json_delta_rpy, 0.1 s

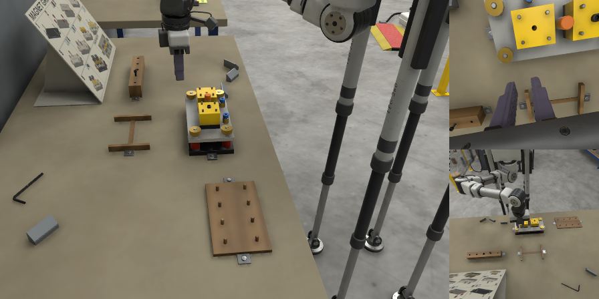R 685 65 140, 0 0 -100, -8 100 0, 20. Base. Camera 689 1062 608, -10 -81 -58, -99 11 2

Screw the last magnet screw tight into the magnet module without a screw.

{"arm": {"position": {"x": 10.6, "y": -16.6, "z": -0.4}, "rotation": {"roll": 0.2, "pitch": 0.2, "yaw": 10.0}}}
